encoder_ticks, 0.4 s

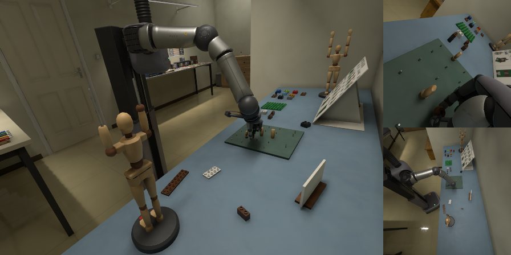R joints 89 1 -21 65 91 -53 -136, 521 -176 755, -5 3 -100, 50 87 0, 5, tips 13 26 105, 13 51 106, 5 37 57, -8 34 51. Torso joints 827. Base. Camera 432 -922 1143, -22 89 -40, 98 18 -12
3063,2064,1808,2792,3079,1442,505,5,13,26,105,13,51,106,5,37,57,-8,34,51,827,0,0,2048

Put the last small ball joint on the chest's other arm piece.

3080,2054,1798,2813,3085,1434,504,0,13,34,103,14,44,103,5,37,56,-8,35,49,828,0,0,2048
